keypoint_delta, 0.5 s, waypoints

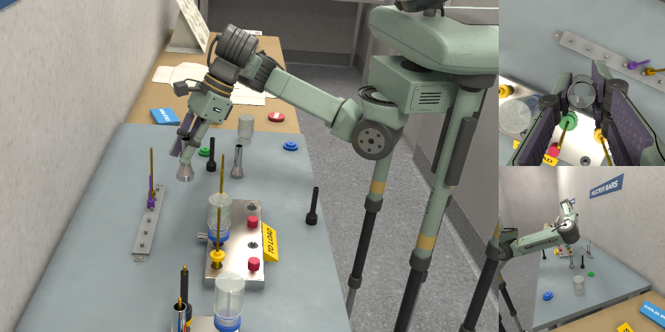R -99 510 990, -39 90 -19, -43 1 90, 20. Base. Camera 715, 3 47 88, 100 -7 0

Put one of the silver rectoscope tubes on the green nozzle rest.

R574458492481501529503500527
